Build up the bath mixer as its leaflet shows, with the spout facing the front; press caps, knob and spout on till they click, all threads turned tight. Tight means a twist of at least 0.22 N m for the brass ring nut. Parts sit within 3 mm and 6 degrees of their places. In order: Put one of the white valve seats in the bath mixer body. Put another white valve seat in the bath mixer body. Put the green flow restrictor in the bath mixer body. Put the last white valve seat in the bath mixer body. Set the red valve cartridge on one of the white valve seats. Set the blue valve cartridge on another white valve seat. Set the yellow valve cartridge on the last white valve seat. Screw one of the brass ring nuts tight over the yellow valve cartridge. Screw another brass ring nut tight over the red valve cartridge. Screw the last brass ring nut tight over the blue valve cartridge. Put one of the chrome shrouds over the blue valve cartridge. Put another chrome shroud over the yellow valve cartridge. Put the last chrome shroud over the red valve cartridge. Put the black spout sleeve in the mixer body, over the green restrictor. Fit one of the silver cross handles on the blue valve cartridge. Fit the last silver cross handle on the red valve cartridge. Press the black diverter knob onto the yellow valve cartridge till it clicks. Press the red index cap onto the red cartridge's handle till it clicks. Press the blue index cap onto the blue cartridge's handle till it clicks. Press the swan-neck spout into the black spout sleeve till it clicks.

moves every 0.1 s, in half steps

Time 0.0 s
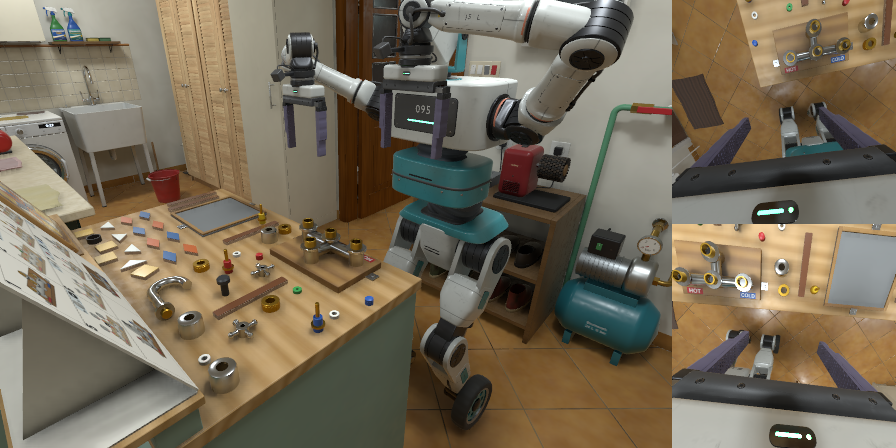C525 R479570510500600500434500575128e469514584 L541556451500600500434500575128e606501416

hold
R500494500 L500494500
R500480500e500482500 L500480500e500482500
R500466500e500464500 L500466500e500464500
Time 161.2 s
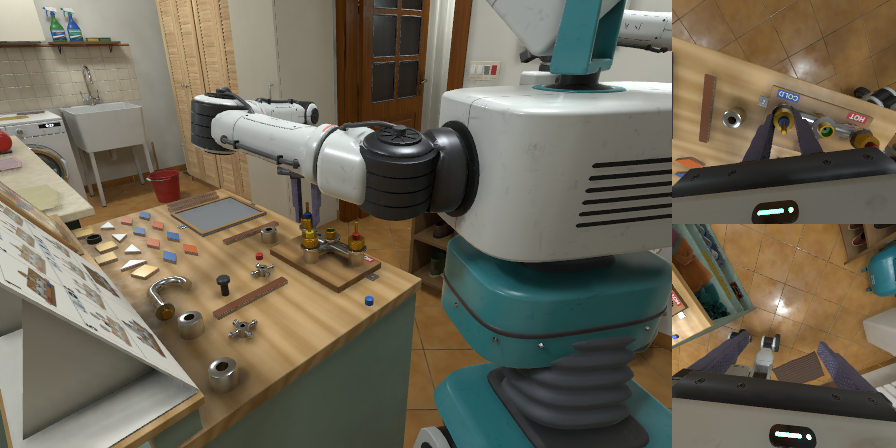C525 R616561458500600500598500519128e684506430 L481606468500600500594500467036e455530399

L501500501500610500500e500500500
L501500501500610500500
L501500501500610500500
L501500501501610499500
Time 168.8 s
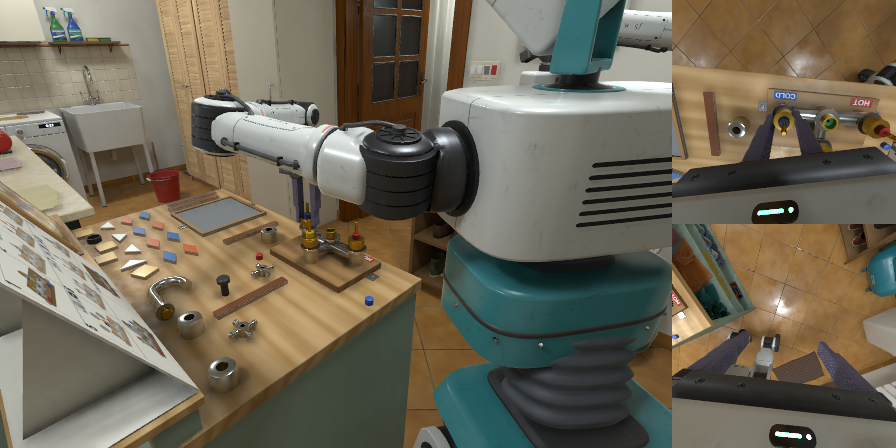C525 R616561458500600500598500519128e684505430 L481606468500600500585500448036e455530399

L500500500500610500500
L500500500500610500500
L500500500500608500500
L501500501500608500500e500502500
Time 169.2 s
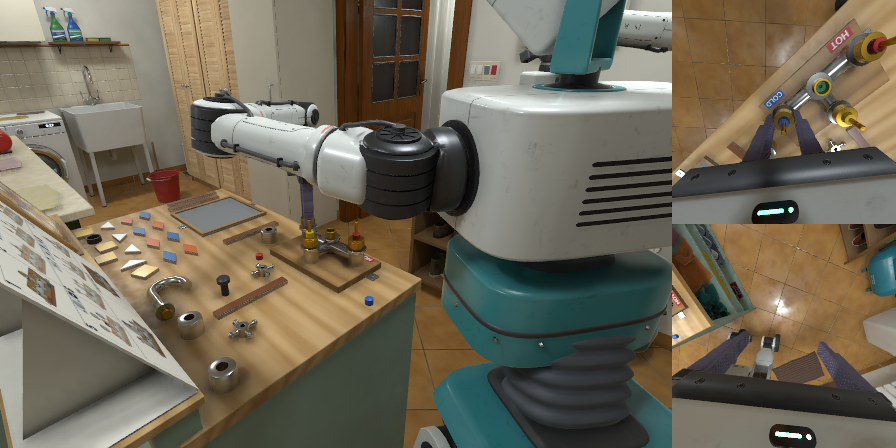C525 R616561458500600500598500519128e684505430 L481606468500600500519500402036e455531399

L501500501500610500500
L500500500500610500500
L500500500500610500500e500498500
L500500500500610500500
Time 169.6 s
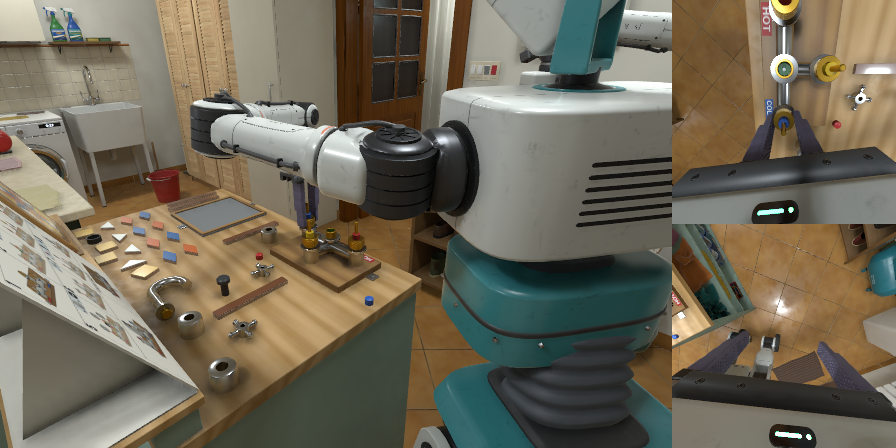C525 R616561458500600500598500519128e684506430 L481606468500600500441500420036e455531398

L500500500500610500500
L500500500500608500500
L500500500500608500500e500502500
L500500500500602500510
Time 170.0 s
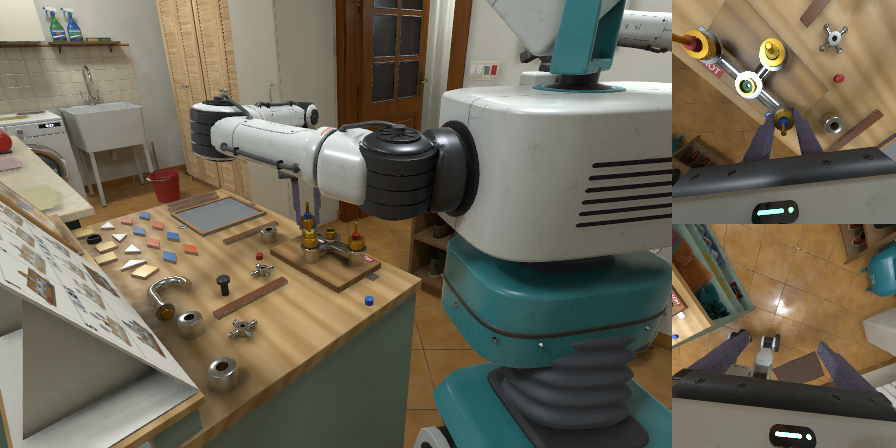C525 R616561458500600500598500519128e684506430 L481606468500600500400500499036e455532398

L500500500500564500500
L500500500500522500500
hold
hold
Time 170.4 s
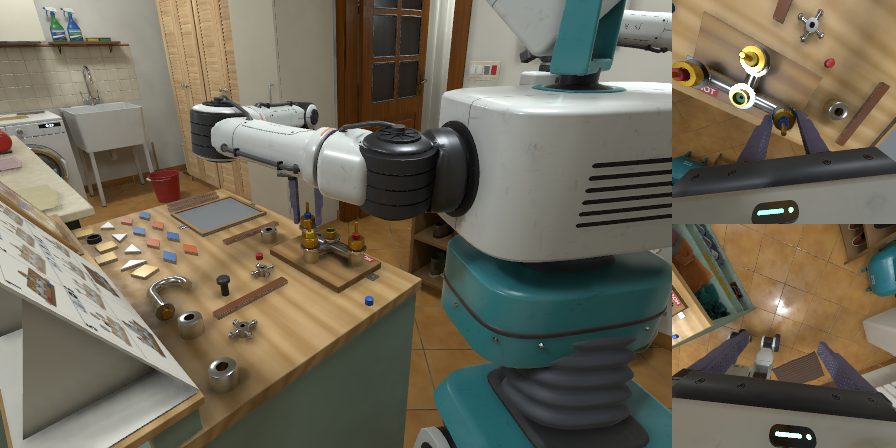C525 R616561458500600500598500519128e684506430 L481606468500600500402500517046e455533398

hold
L500500500500492500500
L500500500500454500500
L500500500500414500500e501492501
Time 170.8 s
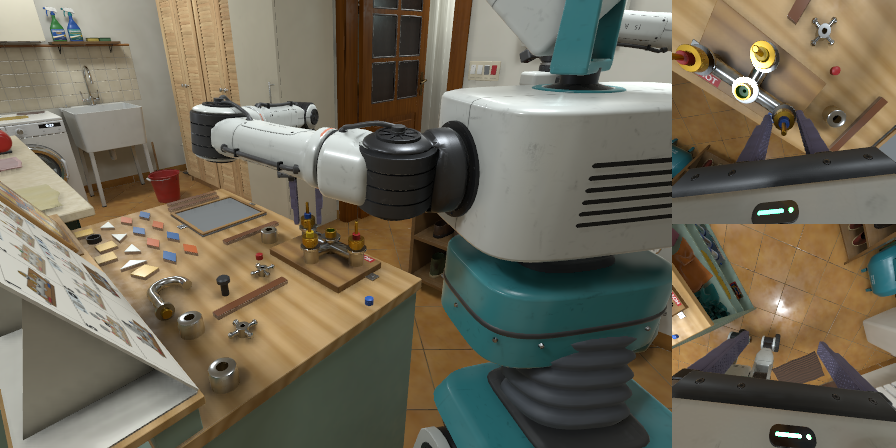C525 R616561458500600500598500519128e684506430 L481606469500600500400500503046e454533398

L500500500500396500500
L501498501500392500500
L501500499500390500500e500498500
L500502500500390500500
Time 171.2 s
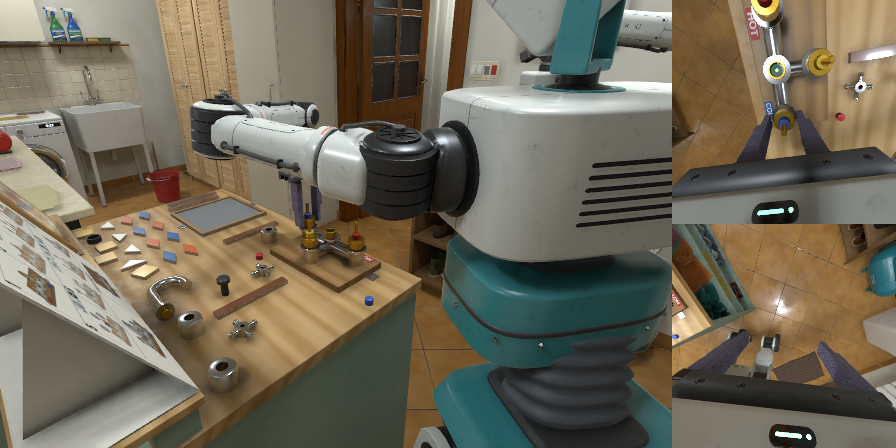C525 R616561458500600500598500519128e684506430 L482606469500600500437500423046e455532399

L500500500500390500500e501494501
L500500500499390499500
L500498500500392500500
L499500499500392500500e500496500
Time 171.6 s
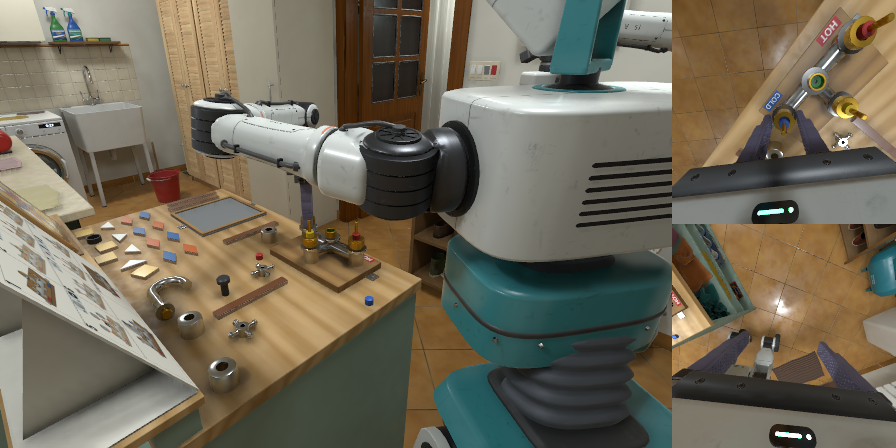C525 R616561458500600500598500519128e684506430 L481606469500600500514500401046e455531399

L500500500500390500500
L500500500499390499500e501496501
L500502500499390499500
L500500500500390500500e501492501
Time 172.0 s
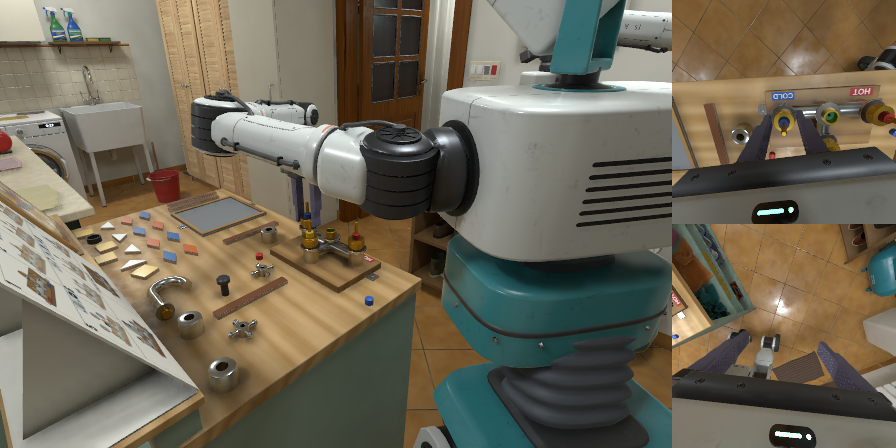C525 R616561458500600500598500519128e684505430 L481606469500600500576500435046e455531399

L500500500500392500500
L500498500500392500500
L500500500500390500500e501496501
L500500500500390500500
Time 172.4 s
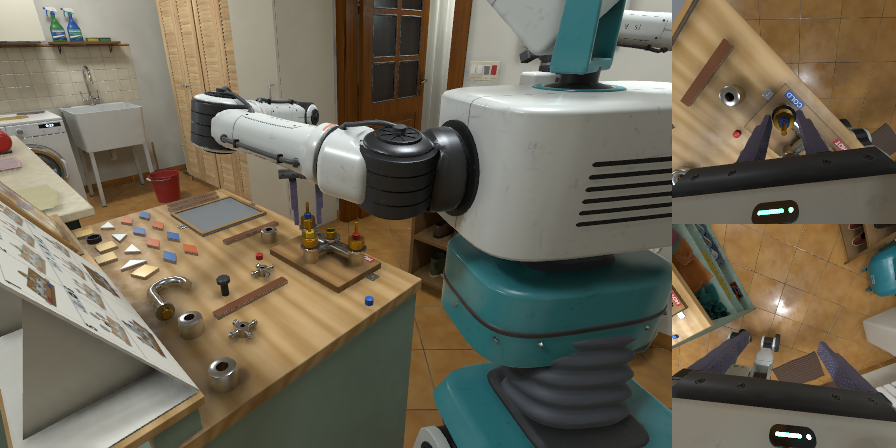C525 R616561458500600500598500519128e684505430 L481606469500600500599500513046e455529399

L500500500500392500500
L500500500500392500500e501496501
L500500500500390500500
L500500500500390500500e500492497
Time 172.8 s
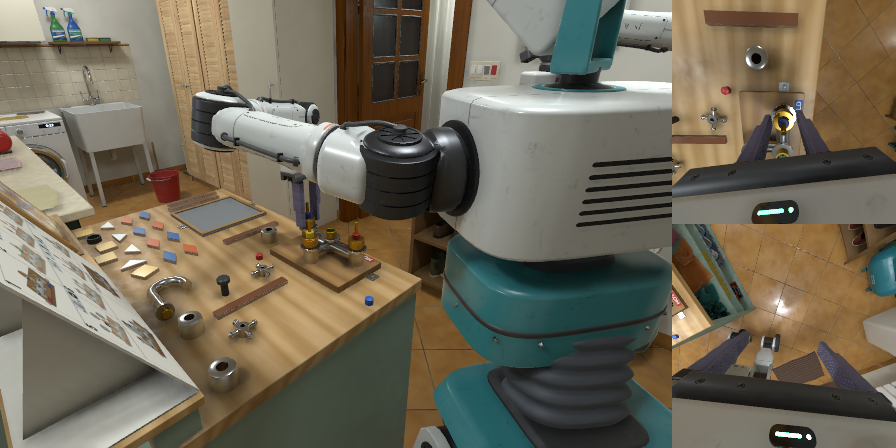C525 R616561458500600500598500519128e684505430 L481606469500600500549500587046e455529399

L500500500501390499500
L500500500501392499500
L500502500499392499500e501492499
L500500500500390500500
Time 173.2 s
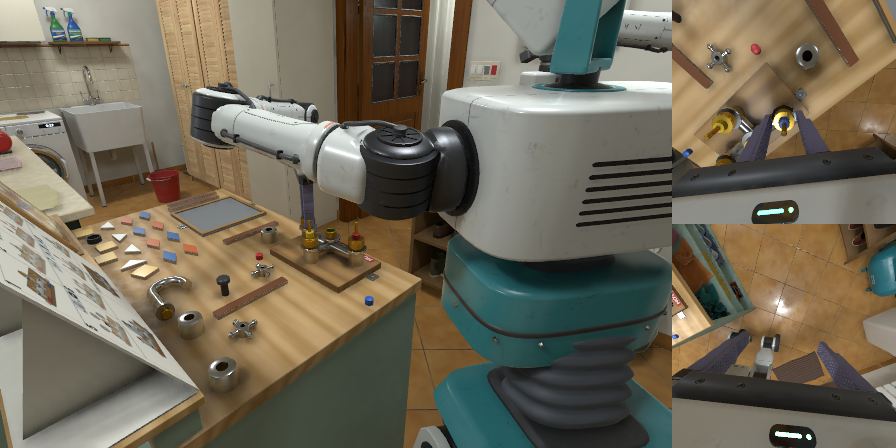C525 R616561458500600500598500519128e684505430 L481606469500600500469500595046e455528399

L500498500500390500500
L500500500500398500500
L500502500500436500500e501496501
hold
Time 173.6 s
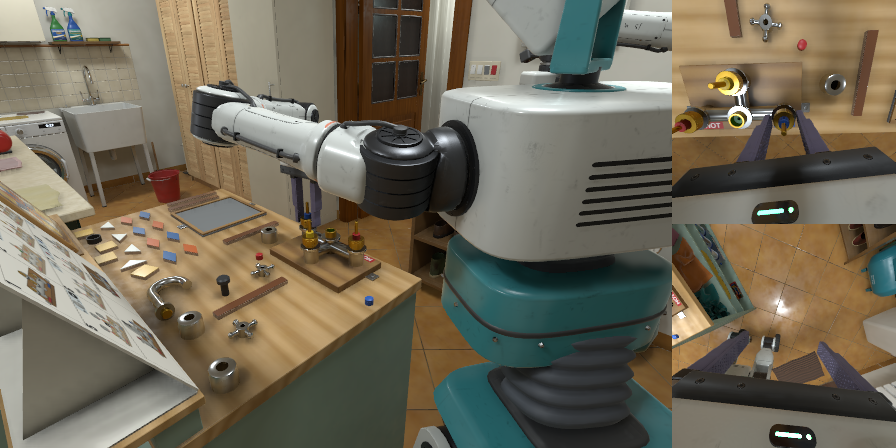C525 R616561458500600500598500519128e684505430 L481606469500600500421500561046e456527399

hold
L500498500500500500479
hold
L500500500
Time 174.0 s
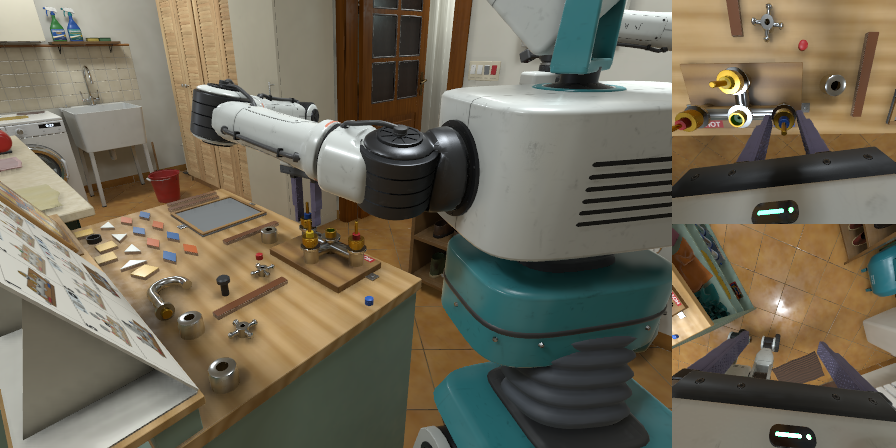C525 R616561458500600500598500519128e684505430 L481606469500600500421500561046e456526399

hold
hold
hold
hold
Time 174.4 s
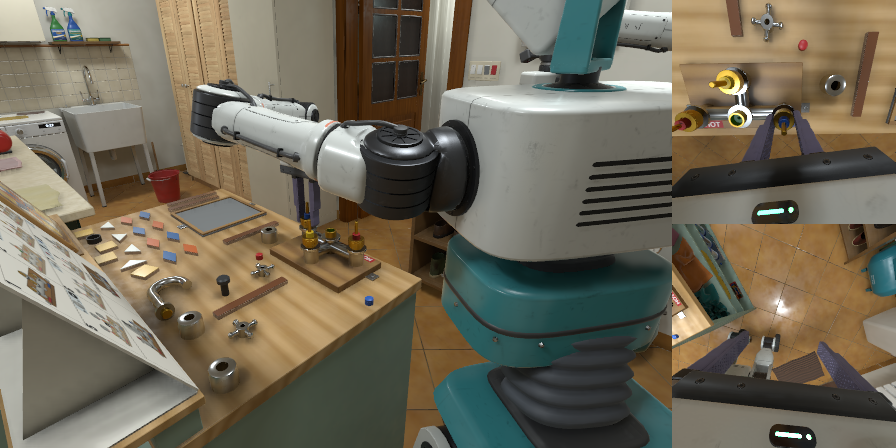C525 R616561458500600500598500519128e684505430 L481606469500600500421500561036e456526399

hold
L500500500500546500500
L500500500500590500500
L500500500500604500500e500502500
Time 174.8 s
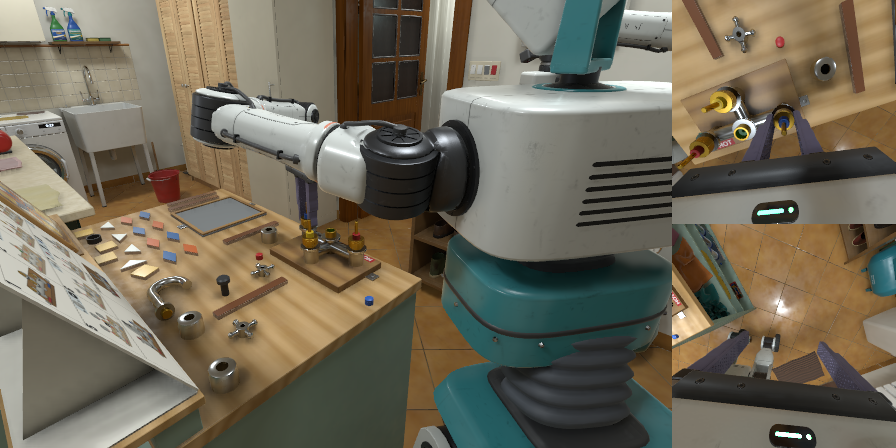C525 R616561458500600500598500519128e684505430 L482606469500600500454500589036e455528399

L500500500500606500500
L500500500500606500500
L500500500500606500500e499502499
L500500500500606500500
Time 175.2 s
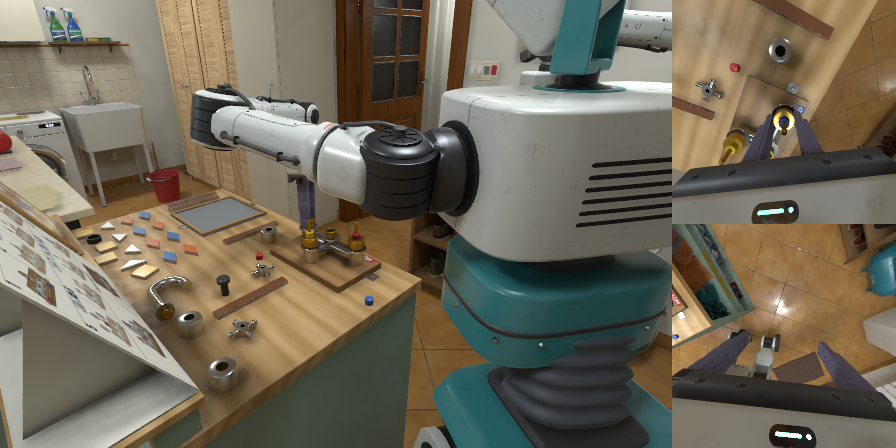C525 R616561458500600500598500519128e684505430 L482606468500600500532500595036e455528399

L500500500500606500500
L500500500500608500500e500502500
L500500500500608500500
L500500500500606500500
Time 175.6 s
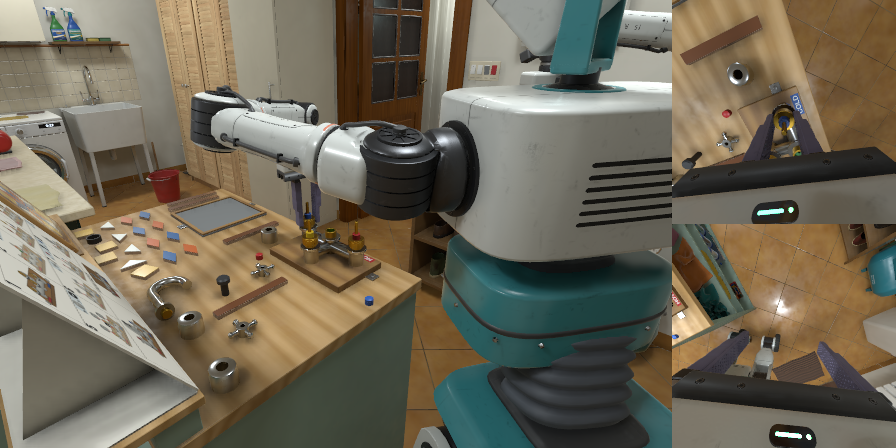C525 R616561458500600500598500519128e684506430 L481606468500600500590500543035e455529399

L501500501500600500500
L500500500500564500500e500500500
hold
hold
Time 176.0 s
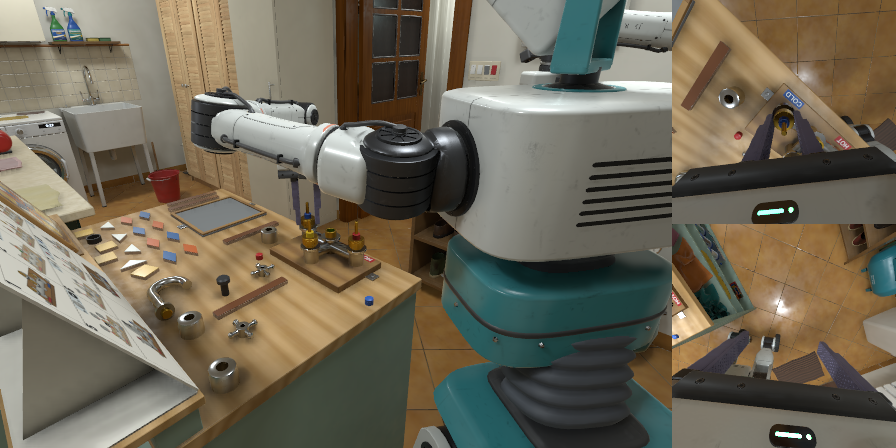C525 R616561458500600500598500519128e684505430 L481606468500600500600500508036e455530399

L501500501500504500500
hold
hold
L500500500500502500510
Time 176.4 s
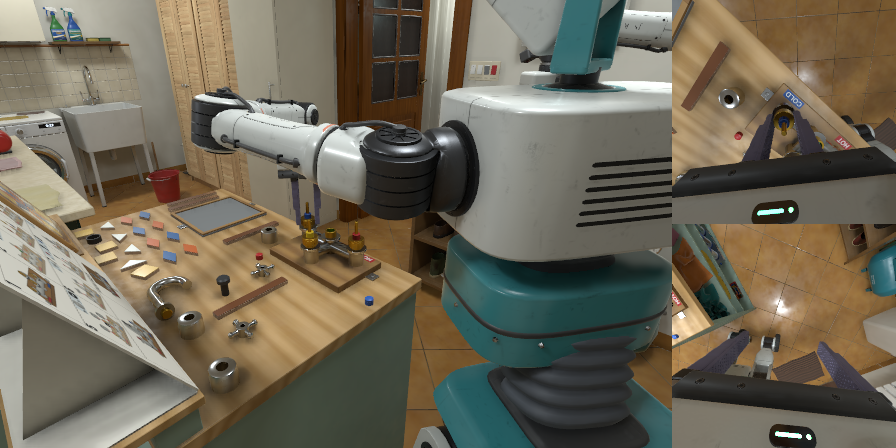C525 R616561458500600500598500519128e684505430 L481606468500600500600500507036e455530399

hold
hold
hold
hold
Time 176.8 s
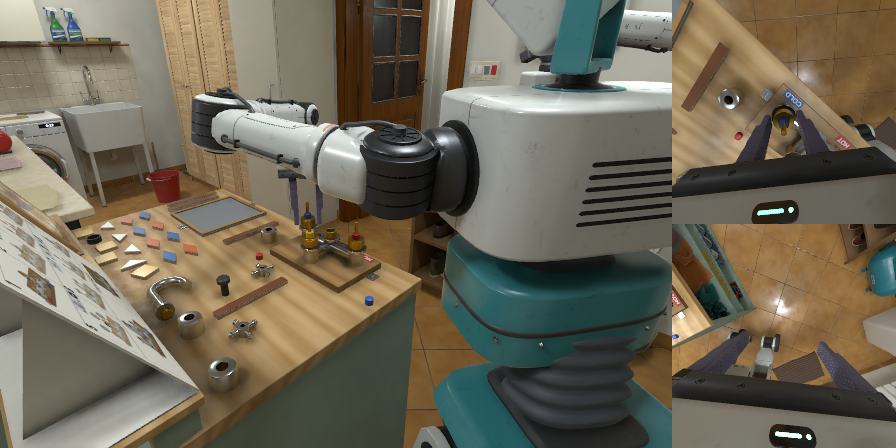C525 R616561458500600500598500519128e684505430 L481606469500600500600500507046e455530399

hold
L500472500
L500440500
L496412502
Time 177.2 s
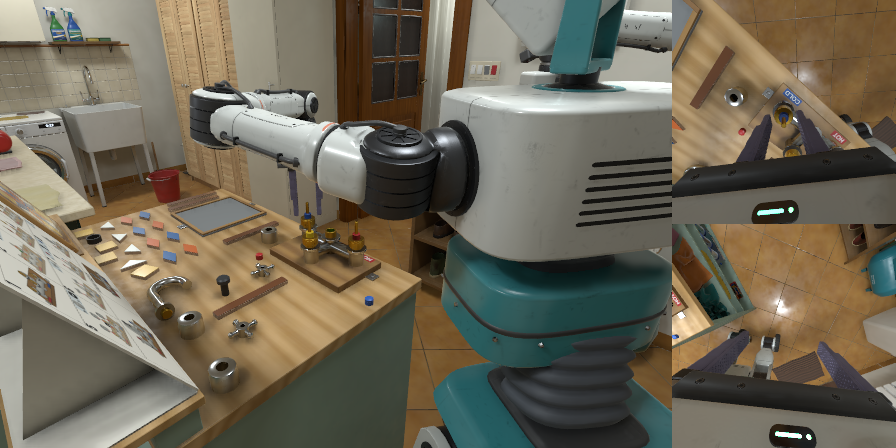C525 R616561458500600500598500519128e684505430 L481598468500600500600500507046e455527398

L482406505500496500516e504464496
L452430515500486500500e506472500
L420468526500476500500e507486507
L405506530500470500500
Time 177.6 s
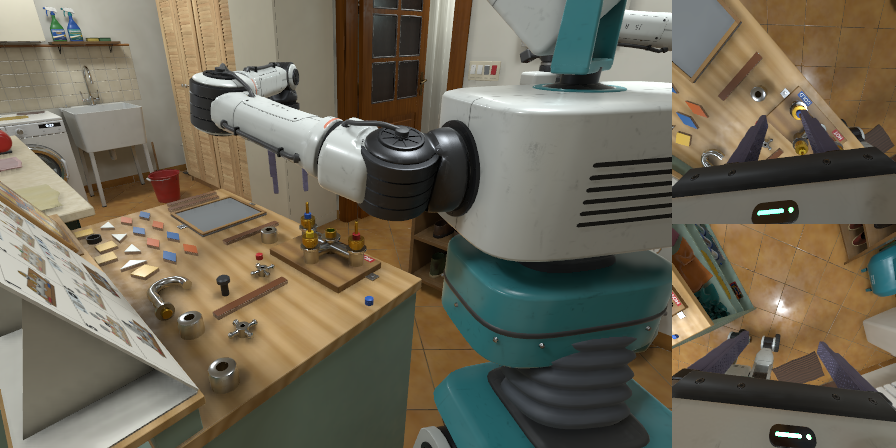C525 R616561458500600500598500519128e684506430 L469585473501600500598499519062e456522398

L406530532499470501500
L424552524499478501500
L447568518501484501500
L471576511
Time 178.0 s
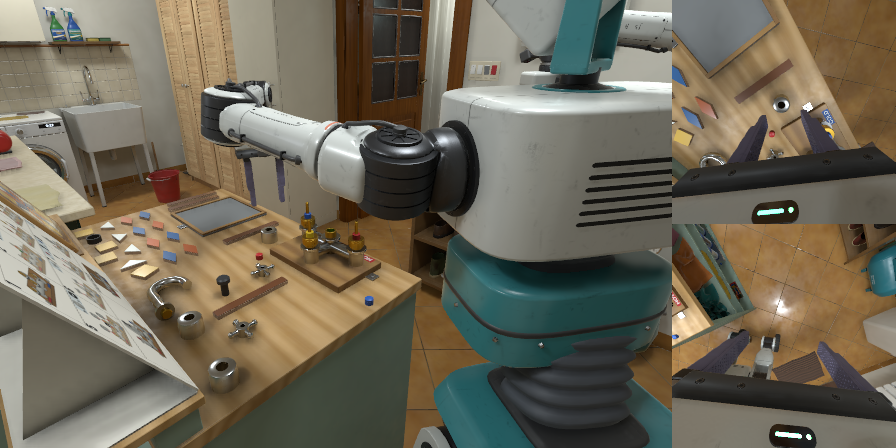C525 R616561458500600500598500519128e684506430 L454597477501600500594499535062e458527402

L487576505501496501500
L497568503
L499556501e500520503
L500536500e500506500
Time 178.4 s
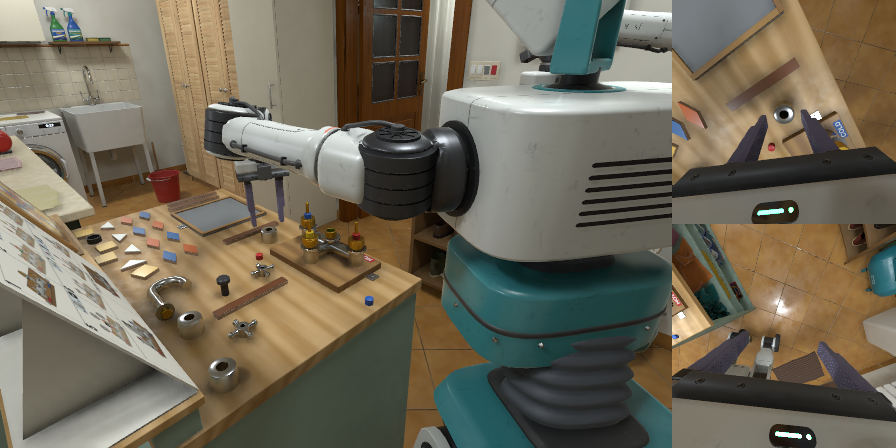C525 R616561458500600500598500519128e684506430 L453611478501600500594500535062e458534403

L500518500e500502500
hold
hold
hold
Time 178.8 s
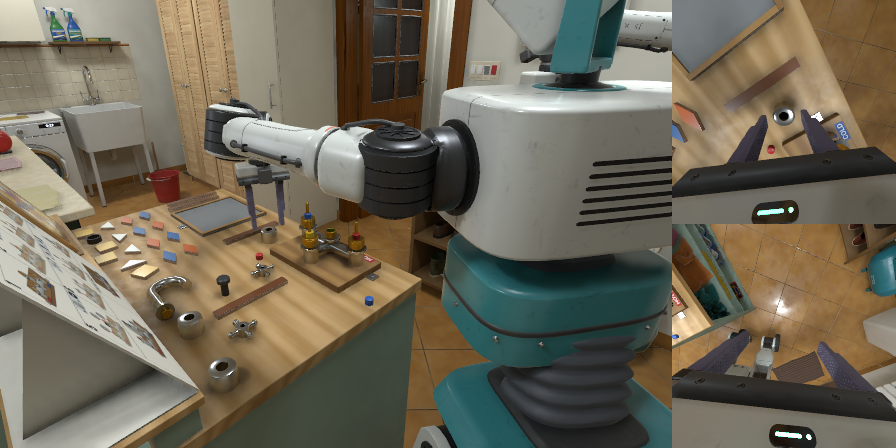C525 R616561458500600500598500519128e684505430 L454612478501600500594500535062e458534404

L500518500
L501536499
L501542499
L500534500
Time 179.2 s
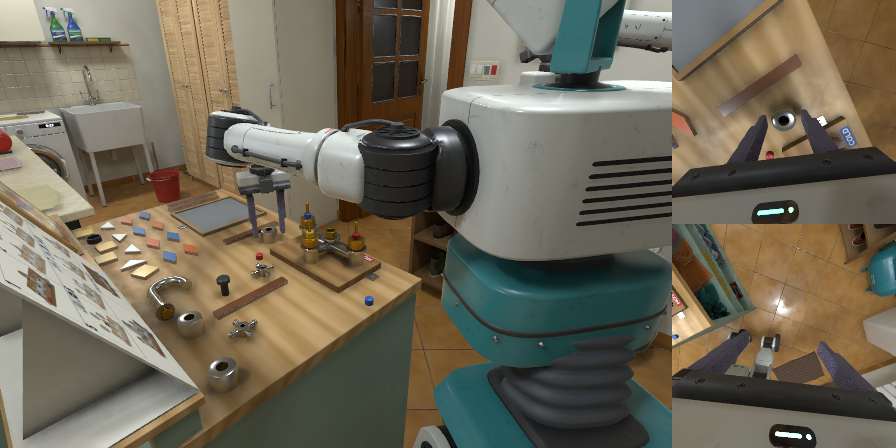C525 R616561458500600500598500519128e684505430 L454619477500600500594500535062e458537404

L500520500
L500506500
hold
L500500500500500500475
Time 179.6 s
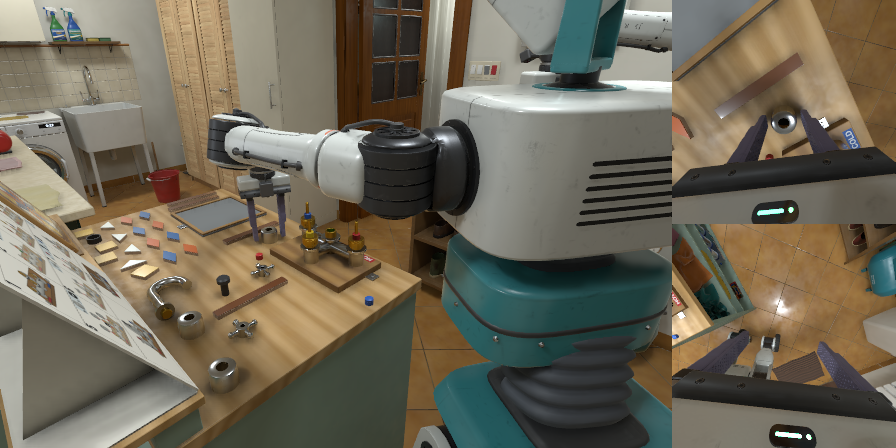C525 R616561458500600500598500519128e684505430 L454621477500600500594500535062e459538404

hold
hold
hold
hold
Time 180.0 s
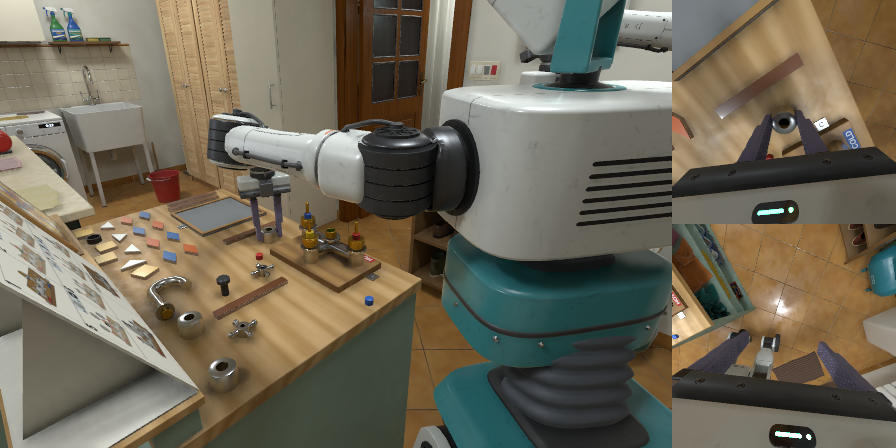C525 R616561458500600500598500519128e684505430 L454621477500600500594500535044e459538404

hold
hold
hold
L500474500500500500490
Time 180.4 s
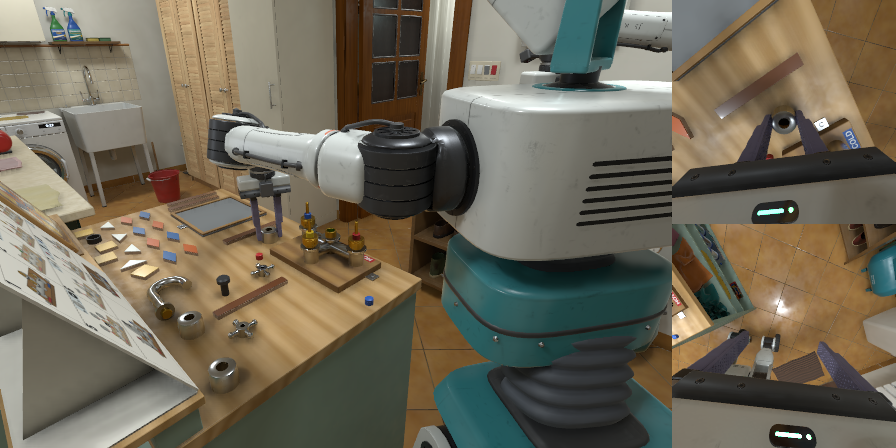C525 R616561458500600500598500519128e684505430 L454620477500600500594500535044e459538404

L503444500
L508418497
L518408493
L539412485e494452486
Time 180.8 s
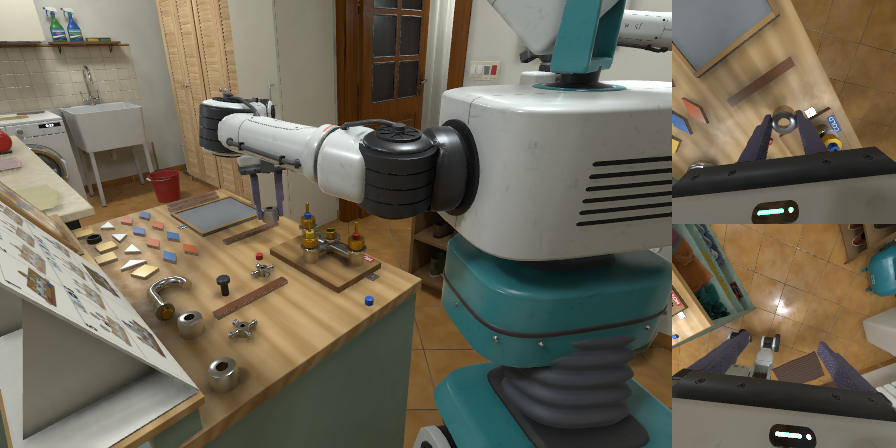C525 R616561458500600500598500519128e684505430 L457603477500600501594500535044e457532402

L560424480
L572430477
L576434476
L576436476
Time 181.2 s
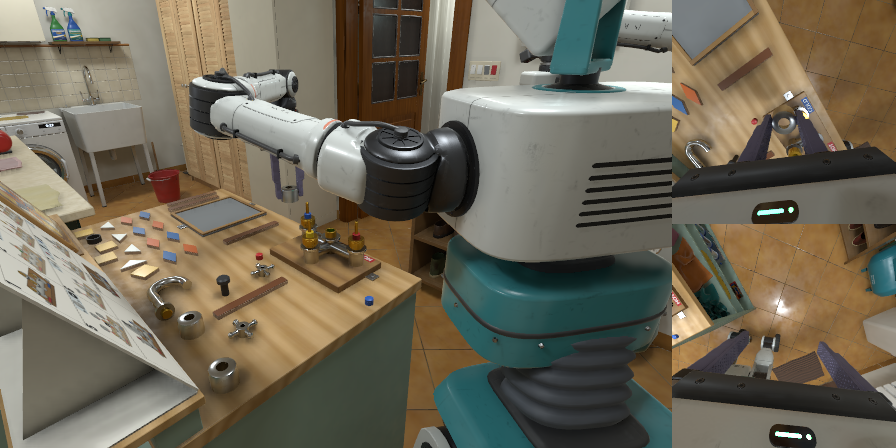C525 R616561458500600500598500519128e684506430 L472587472500600501594500535044e456523398

L572444477
L551482485
L525520491
L508528497
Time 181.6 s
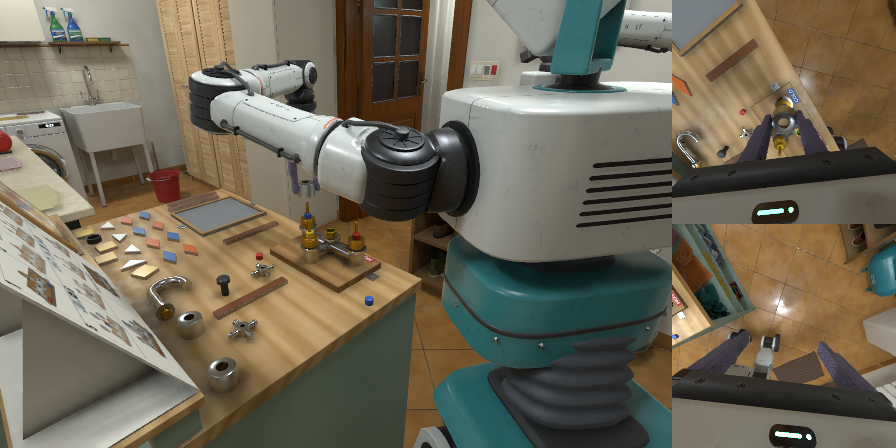C525 R616561458500600500598500519128e684506430 L481584469500600500594500535044e456521398

L501516499
hold
hold
hold
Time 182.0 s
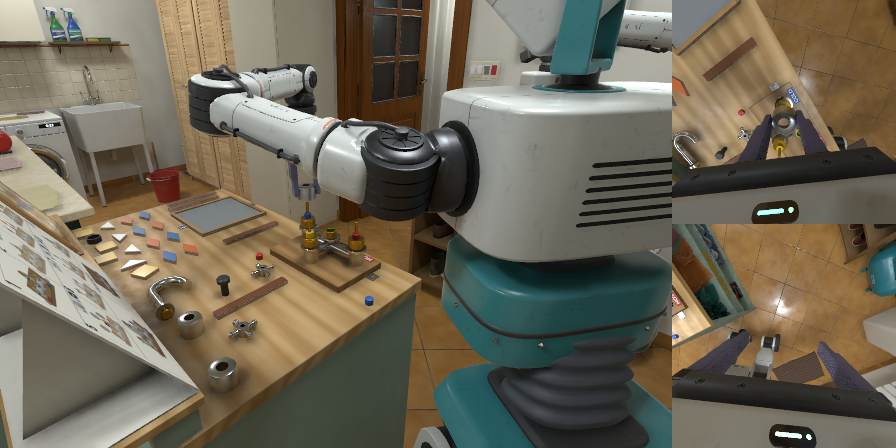C525 R616561458500600500598500519128e684506430 L481586468500600500594500535044e456522398

L500522503
L501546501e499510501
L500558500
L500556500
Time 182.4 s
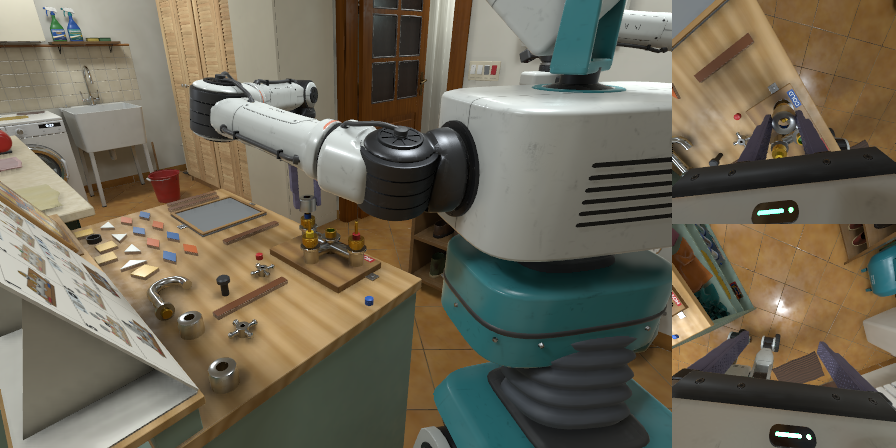C525 R616561458500600500598500519128e684506430 L482596469500600500594500535044e456524398

L500546500
L500536500
L500532500
L500528500
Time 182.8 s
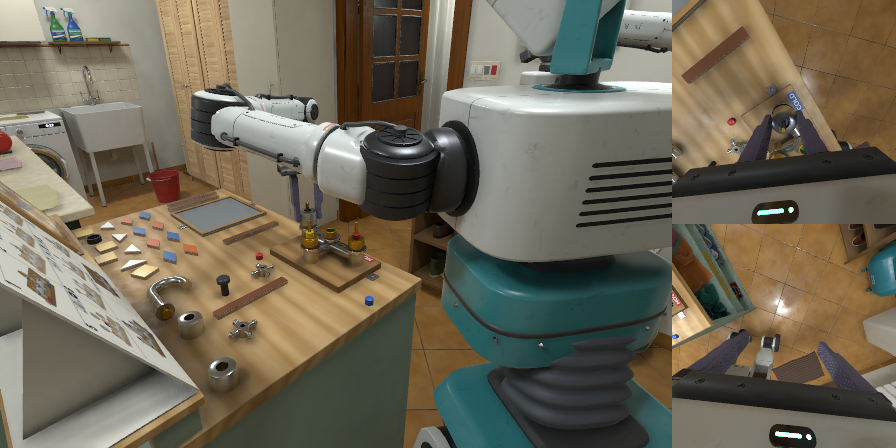C525 R616561458500600500598500519128e684506430 L482604469500600500594500535044e455528399

L500516500
hold
L500500500
hold
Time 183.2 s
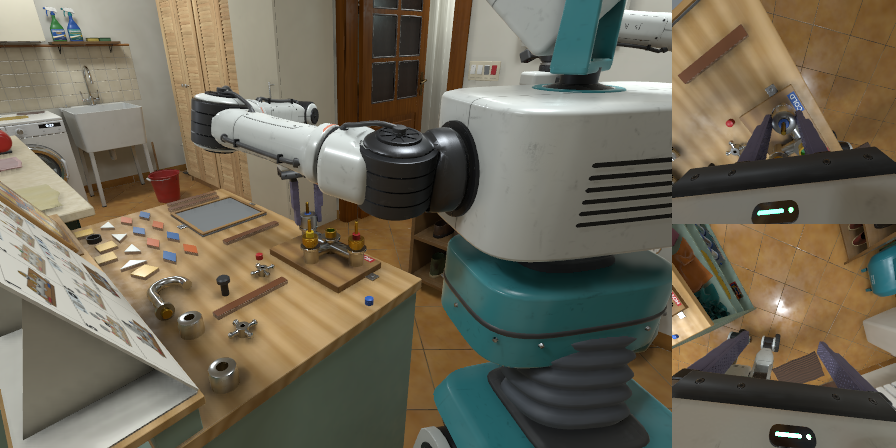C525 R616561458500600500598500519128e684506430 L482606469500600500594500535044e455529399

L500500500500500500512
hold
hold
hold
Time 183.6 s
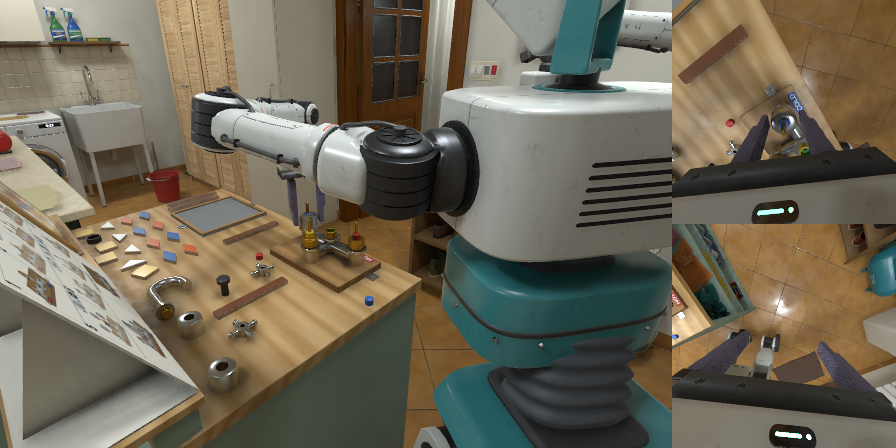C525 R616561458500600500598500519128e684506430 L482606469500600500594500535056e455529399

hold
hold
L500470500
L499440499500500500506
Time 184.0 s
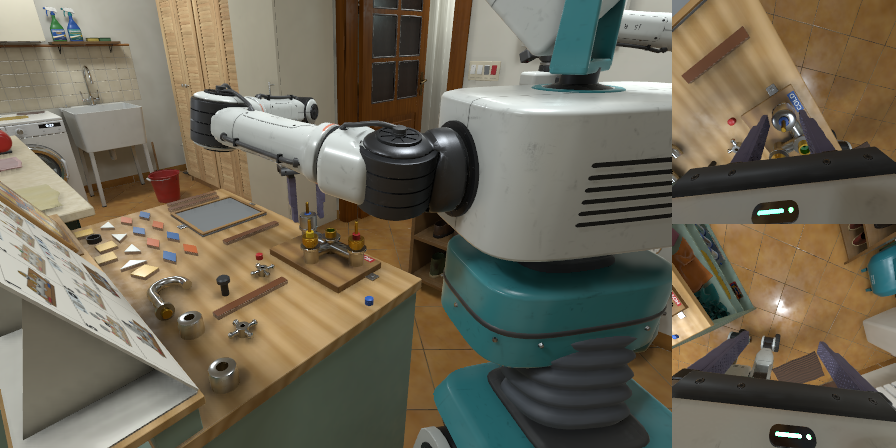C525 R616561458500600500598500519128e684506430 L482601469501600500594499535056e455528399

L494418489e497464486
L484418473499496501500
L466448446499492501500
L453488419500488500500
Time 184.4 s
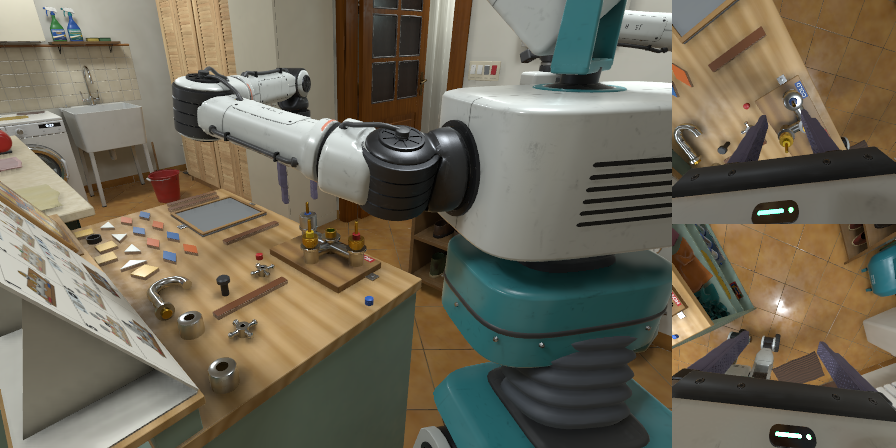C525 R616561458500600500598500519128e684506430 L478588463500600500592500538062e452523392

L446512409500488500500
L446518409499488499500
L446520409499486499500
L446522409497486500500
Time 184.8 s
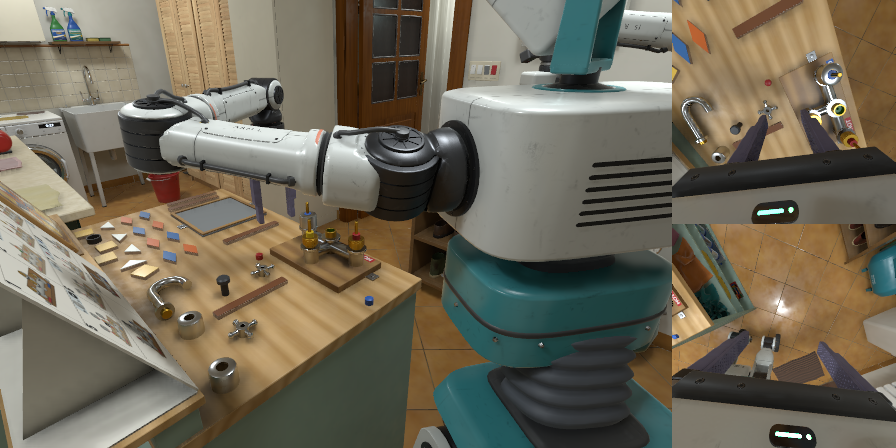C525 R616561458500600500598500519128e684506430 L464592440500600501588499548062e443528370

L446522409497488500500
L446522409499488501500
L447522408499486501500
L447522408497486500500
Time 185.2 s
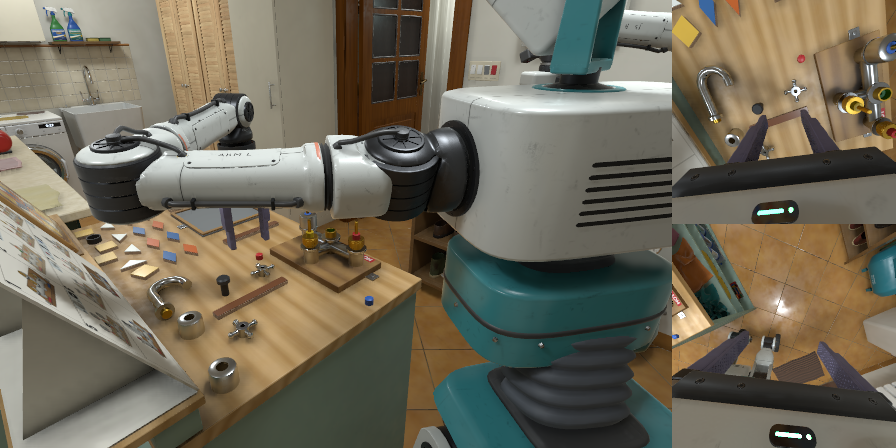C525 R616561458500600500598500519128e684506430 L453597420500600500582500557062e441536348

L446522409499486499500
L446522409499486499500e523542409
L446522409499488501500
L446522412499488501500
